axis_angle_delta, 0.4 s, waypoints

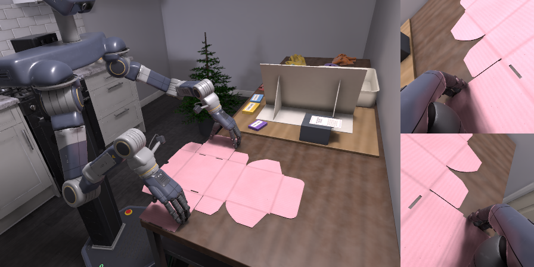R 425 -347 22, -12 4 -99, 93 -34 -13, 96, tips 15 -12 123, 21 106 124, 4 106 125, -13 107 122, -28 104 102. L 563 37 22, -12 4 -99, -93 33 13, 96, tips 15 12 123, 21 -106 124, 5 -106 126, -13 -107 122, -28 -104 102. Base. Camera 640 -878 587, -16 86 -49, 99 14 -8

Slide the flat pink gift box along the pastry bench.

right position: -0.8 0.3 -0.1; rotation: 0.35 0.94 0.02 0.8; thumb: 0.0 0.0 0.0; index: 0.0 0.0 0.0; middle: -0.1 -0.3 0.1
left position: -0.8 0.3 -0.2; rotation: 0.27 0.96 -0.01 0.8; thumb: 0.0 0.0 0.0; index: 0.0 0.0 0.0; middle: -0.1 0.3 0.0
base: 0.0 0.0 0.0
